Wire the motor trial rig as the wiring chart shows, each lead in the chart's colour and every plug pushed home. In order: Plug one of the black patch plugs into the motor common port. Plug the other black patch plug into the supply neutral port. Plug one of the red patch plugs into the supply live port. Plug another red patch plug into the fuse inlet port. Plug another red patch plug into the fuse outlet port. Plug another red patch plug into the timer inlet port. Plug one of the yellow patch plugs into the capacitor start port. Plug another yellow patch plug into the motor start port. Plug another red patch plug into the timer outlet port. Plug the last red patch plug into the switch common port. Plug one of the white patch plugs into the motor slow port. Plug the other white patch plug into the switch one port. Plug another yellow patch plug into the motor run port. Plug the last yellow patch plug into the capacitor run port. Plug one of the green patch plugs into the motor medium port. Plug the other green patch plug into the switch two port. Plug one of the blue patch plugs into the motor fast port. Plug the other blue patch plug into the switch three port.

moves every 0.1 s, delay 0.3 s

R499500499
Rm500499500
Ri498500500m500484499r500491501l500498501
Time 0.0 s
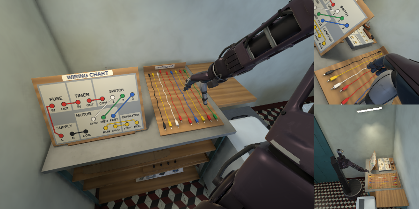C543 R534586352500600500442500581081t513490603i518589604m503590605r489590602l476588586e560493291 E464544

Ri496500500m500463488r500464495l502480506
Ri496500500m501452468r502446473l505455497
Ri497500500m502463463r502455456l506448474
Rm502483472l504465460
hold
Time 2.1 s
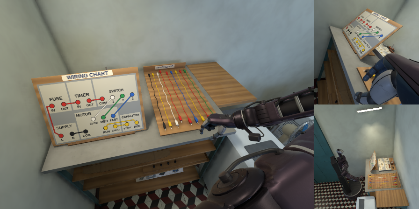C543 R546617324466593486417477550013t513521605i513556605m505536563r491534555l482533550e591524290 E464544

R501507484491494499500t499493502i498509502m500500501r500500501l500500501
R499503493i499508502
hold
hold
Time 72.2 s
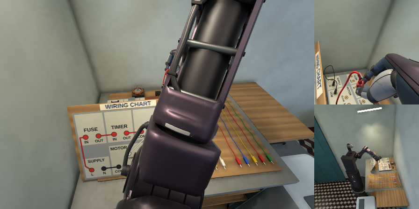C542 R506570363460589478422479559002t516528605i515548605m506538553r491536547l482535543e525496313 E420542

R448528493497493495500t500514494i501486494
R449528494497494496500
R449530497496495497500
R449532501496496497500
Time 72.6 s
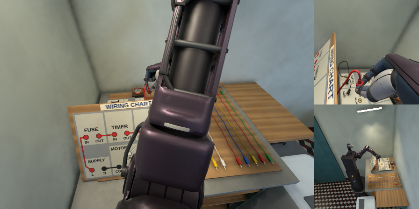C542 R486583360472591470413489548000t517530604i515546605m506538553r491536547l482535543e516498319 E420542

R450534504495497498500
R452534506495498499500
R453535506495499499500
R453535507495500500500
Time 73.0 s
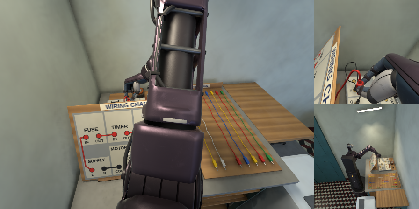C542 R466596359478590462409496542000t515530603i515546605m506538553r491536547l482535543e507506328 E420542

R456536507495501501500e479542522
R459538508495502501500
R466538507495502501500
R475536506496502501500
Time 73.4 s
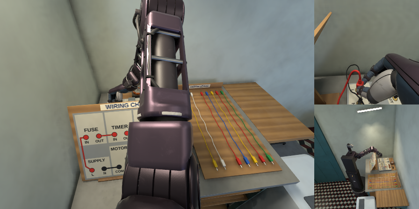C542 R448610362480587455408500540000t515530603i515546605m506538553r491536547l482535543e498521338 E420542

R484531506498502501500
R489525505
R494515503t499512496
hold
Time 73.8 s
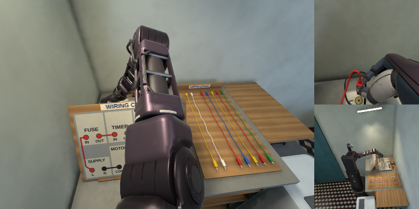C542 R437625364479584450409502542000t515530603i515546605m506538553r491536547l482535543e493539343 E420542

R500500499500501500500
R501499499
hold
R502501498498500501500
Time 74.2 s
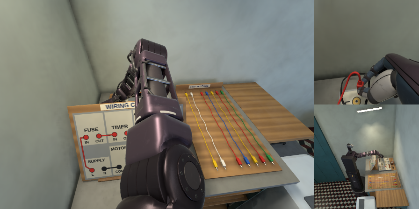C542 R435629365478584450410501543000t512530603i515546605m506538553r491536547l482535543e493543344 E420542

R505505495494500501500
R507507494493500500500
R505506495495500500500
R502504497
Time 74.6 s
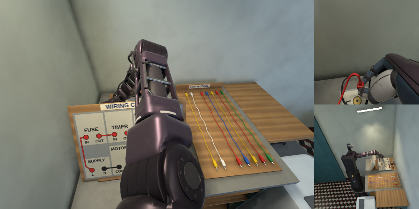C542 R436630364477582447410502543001t511529604i515546605m506538553r491536547l482535543e493545345 E420542

R501504498
R500504499
R500504499
R500504499
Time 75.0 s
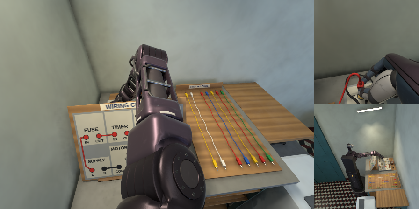C542 R437632363477579443410504542001t511529604i515547605m506538553r491536547l482535543e494547345 E420542

R501503498
R501503499
hold
R501501499
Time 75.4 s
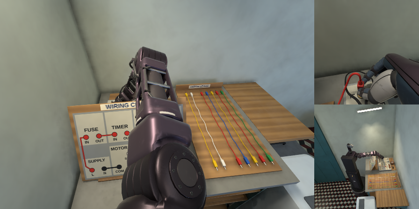C542 R437634363477579443410504542002t511528604i515547605m506538553r491536547l482535543e493549345 E420542

hold
hold
hold
hold
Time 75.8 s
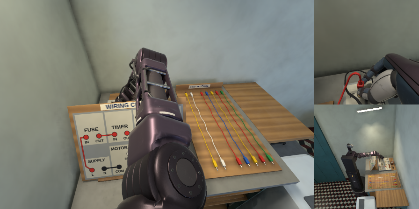C542 R437634364477579443410504542002t512528604i515547605m506538553r491536547l482535543e493549345 E420542

hold
R500502498
R500505498t503522491i502478489
R501507498t504527487i503473485
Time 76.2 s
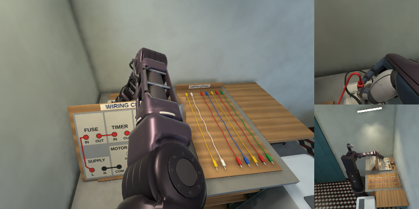C542 R437634364477579443410504542002t512528604i515547605m506538553r491536547l482535543e493549345 E420542

R501508499i504473485
R501509498t504528487
R501510498e503509501
Re505508501
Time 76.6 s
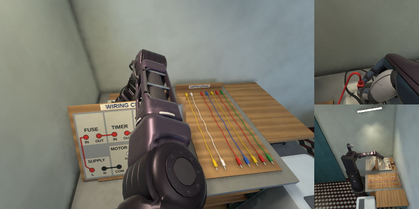C542 R436636364477579443410504542001t512529604i515547605m506538553r491536547l482535543e493551345 E420542

R501506498
hold
R501506498
hold
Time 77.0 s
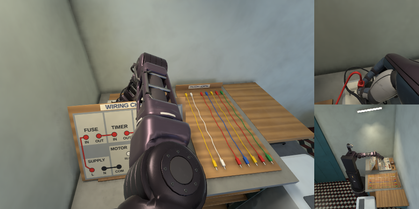C542 R436637364476579443410504542001t512529604i514547605m506538553r491536547l482535543e493553346 E420542

hold
Rt504525489i505476487m500500501l500500501
R501505498t503514495i502488494m500499504r501498502l501499503
Rt501499500i499504500m500499507r501498506l501498506
R501504499t501494501i499509501m500499507r500498508l500499504
R503497503t500493501i498510501l500499502
R504486509t499493500i499508500m499499503l500500501
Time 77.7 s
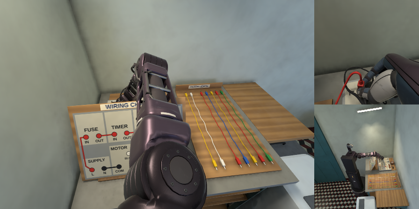C542 R437637364477579443410504542002t513528604i514548605m506537556r492534549l482534545e494553346 E420542

R508481515t499495500i500503500m499500502r500500501l500500501
R509480517501500500500t499496500
R507480514507497502500i500499500l500500501
R503479507513494504500
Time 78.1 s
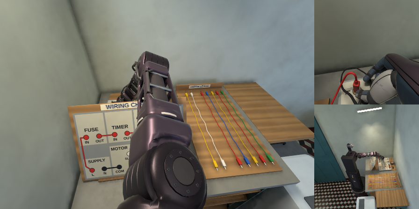C542 R439634367477579443410504543012t513522604i513557605m505536562r491534555l482533548e495552345 E420542

R501479501516492505500t499500500
R501479499516493505500t500501500l501500501
R501479498517493505500t500502500
R500479498517494505500
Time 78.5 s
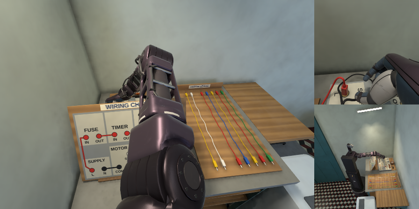C542 R440626372477586454407494536014t512520605i513557605m505537562r492534555l482533549e498545345 E420542

R500479497517495505500
R500478497517495505500
R500477497518495505500
R500477498518496504500t500501500
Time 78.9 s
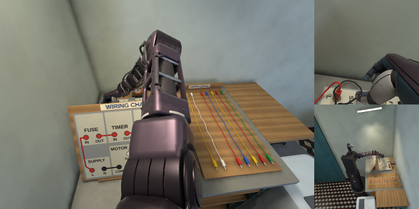C542 R440618372473593474405480525013t512522604i513557605m505537562r492534555l482533550e503536343 E420542

R500476499518497504500
R501476500518498503500
R501476500519499503500
R500475501519500502500
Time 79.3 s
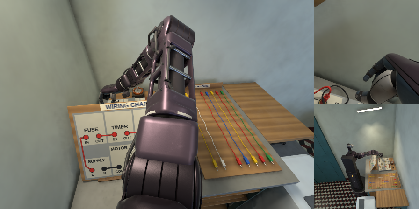C542 R440609373468595496406469514012t512522605i513557605m505537562r492534555l482533550e510529340 E420542

R500476503518501501500
R499477505519502501500
R499479507519503500500
R498480508518503498500
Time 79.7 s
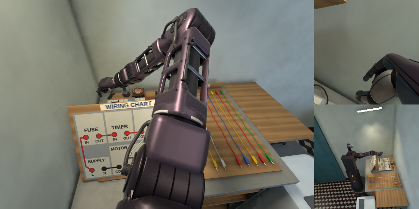C542 R440599375465592521407464505012t512523605i513557605m505537562r492534555l482533550e521526337 E420542

R497482509518504497500
R495485510518505496500
R493489512517506494500
R493492514515506493500
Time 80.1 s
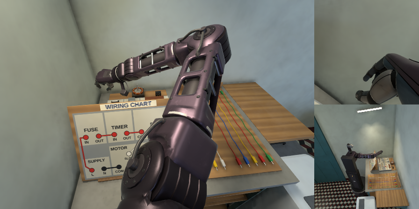C542 R440590379469584545406465499012t512523605i513557605m505537562r492534555l482533550e532537336 E420542

R495496509510504496500
R497498503
hold
hold
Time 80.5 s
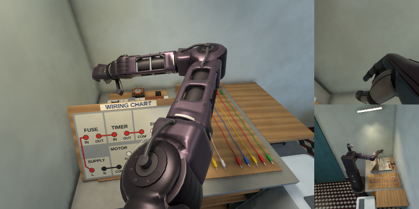C542 R438587385478575563404472500012t512523605i513557605m505537562r492534555l482533550e532545338 E420542

R502491495500496497500e501491498
R503482492500491495500e502478495
R499479491501490495500e498472495
R494481492502491496500e494476497
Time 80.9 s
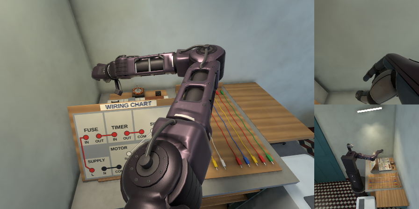C542 R438586385479575563404474498012t512523605i513557605m505537562r492534555l482533550e532544338 E420542

R494489495
R497496498500498499500
hold
hold
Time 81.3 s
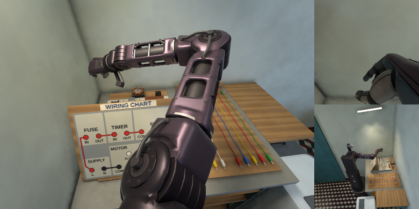C542 R437579382476575562403480486012t512523605i513557605m505537562r492534555l482533550e531535337 E420542

hold
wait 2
R498501498
hold
hold
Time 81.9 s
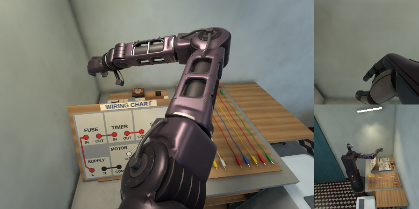C542 R437579382475575561403480486012t512523605i513557605m505537562r492534555l482533550e531535336 E420542

hold
B499500499
B491497491
B477491476
B463487462
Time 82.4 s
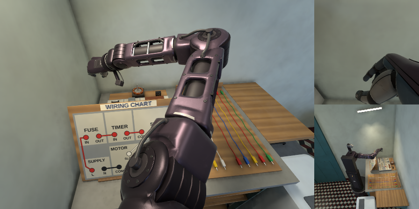C542 R437579382475575561403480486012t512523605i513557605m505537562r492534555l482533550e531535337 E420542

B455485454
B455485454
B464488463
B479493478
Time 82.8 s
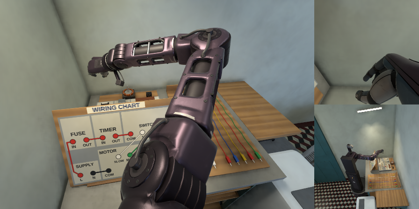C542 R438579382476575561403480486012t512523605i513557605m505537562r492534555l482533550e538535336 E420542

B490496489
B487493486
B475486472
B463480459
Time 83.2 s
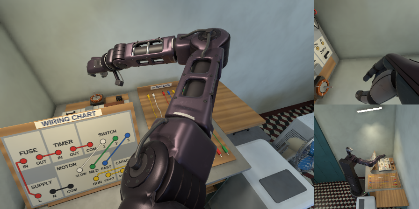C542 R436579382475575561403479486012t512523605i513557605m505537562r492534555l482533550e529535337 E420542

B458477454
B461479458
B471484468
B485492483
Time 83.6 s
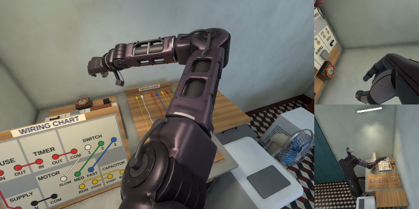C542 R438579382476575561403480487012t512523605i513557605m505537562r492534555l482533550e537535337 E420542

hold
hold
hold
hold
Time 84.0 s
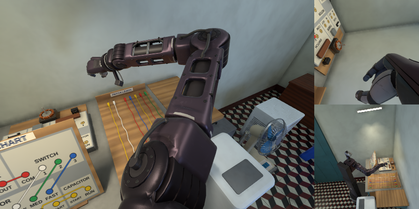C542 R436579381475575561403479486012t512523605i513557605m505537562r492534555l482533550e528535336 E420542

hold
hold
hold
hold
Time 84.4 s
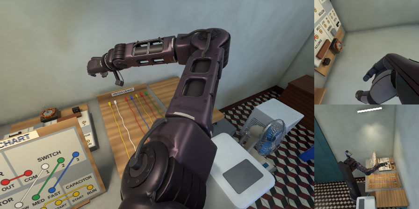C542 R437579382475575561403480486012t512523605i513557605m505537562r492534555l482533550e531535337 E420542

R499502499
R500508499e499508500
R500516499e500516500
R499523498e500522500
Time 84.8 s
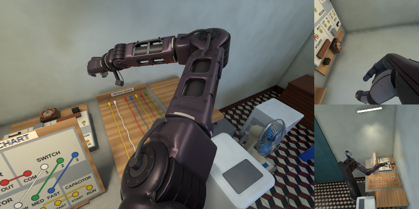C542 R437579382475575561403480486012t512523605i513557605m505537562r492534555l482533550e531535337 E420542

R499527498e499525501
R499527498e499526501
R499525499e499525501
R499523499e499523500
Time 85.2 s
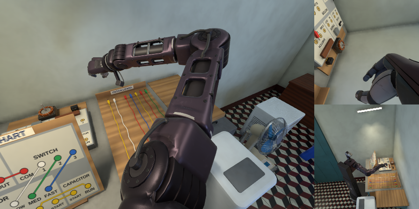C542 R437580382476575561403480486012t512523605i513557605m505537562r492534555l482533550e531537337 E420542

R500522499e500522500
R500521498e500521500
R500520498e500520500
R499520499e499520500
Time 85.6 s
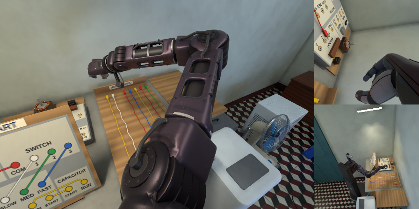C542 R437581382475575561403480486012t512523605i513557605m505537562r492534555l482533550e531537337 E420542

R499520499e499521500
R499517499e500520499
R499509499e500513499
hold
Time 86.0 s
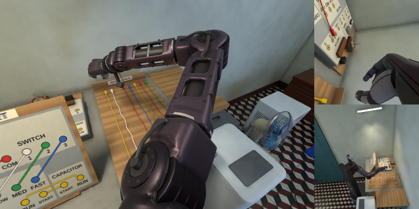C542 R437581382475575561403480486012t512523605i513557605m505537562r492534555l482533550e531537337 E420542

R500500498
hold
hold
hold
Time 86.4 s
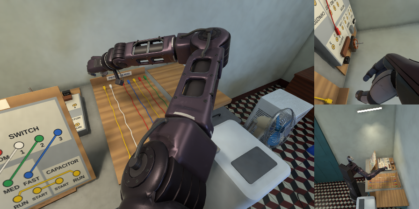C542 R437578382475575561403480486012t512523605i513557605m505537562r492534555l482533550e531535336 E420542

E508500
R499500499 E532500
E564500
E593500
E607500
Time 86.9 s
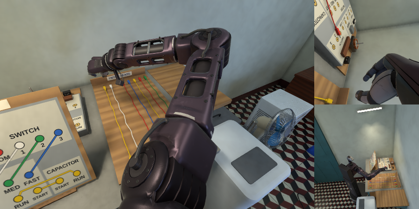C542 R440579383477575562403480488012t512523605i513557605m505537562r492534555l482533550e533535336 E421542

E601500
E576500
hold
hold
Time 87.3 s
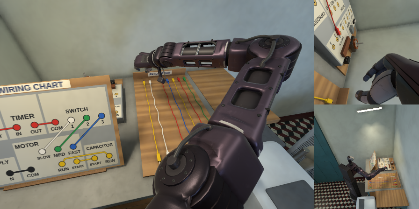C542 R503579394502575566405480526012t512523605i513557605m505537562r492534555l482533550e571535315 E443542

hold
hold
hold
hold
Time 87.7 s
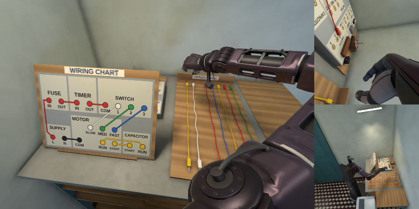C542 R536579390515575564413480544012t512523605i513557605m505537562r492534555l482533550e587535299 E455542

hold
R489497503498497494500
R478495507495494489500
R464500510494492486500
R456508511496492486500
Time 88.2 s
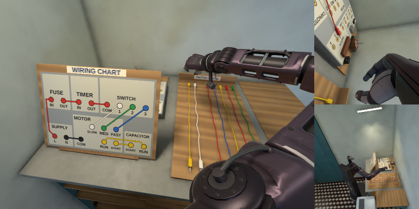C542 R535578390516575564412482543012t512523605i513557605m505537562r492534555l482533550e586534300 E455542

R453515510498493488500
R453520509500494490500
R453524508502496492500
R454526507505497493500
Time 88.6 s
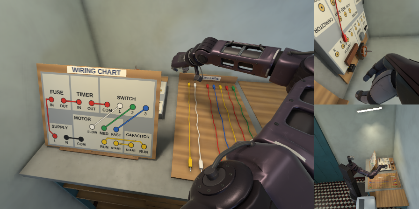C542 R520581394524576561406502534012t512523605i513557605m505537562r492534555l482533550e578544314 E455542

R456527505508498496500
R460528504510500498500
R465526502512501501500
R470522501513502503500
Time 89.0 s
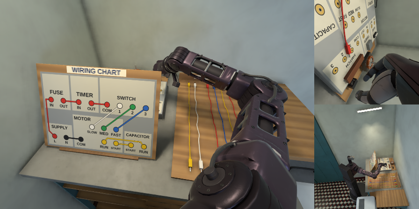C542 R502591397528570566405510530012t512523605i513557605m505537562r492534555l482533550e565566324 E455542

R475518499511502503500
R480513497507502502500e487516501
R488507497
R495502498
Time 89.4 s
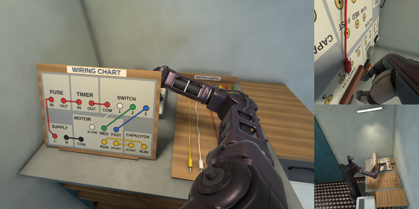C542 R489601399528559575406502533012t512523605i513557605m505537562r492534555l482533550e556578326 E455542

hold
hold
hold
hold
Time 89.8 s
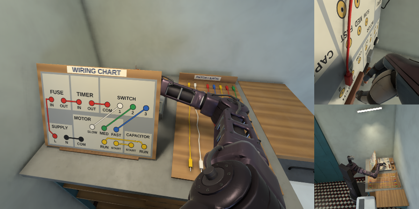C542 R486603398528558577406501534012t512523605i513557605m505537562r492534555l482533550e554580326 E455542

R501498499
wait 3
R498503495501500500500
R496508491
R496511490
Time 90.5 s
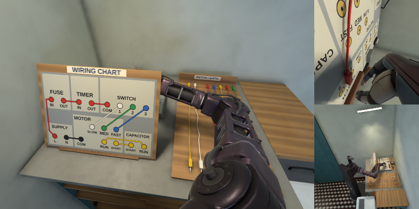C542 R487602398528558577406501534012t512523605i513557605m505537562r492534555l482533550e555580326 E455542

R497511492
R498510495501499500500
R499509499
R500506500
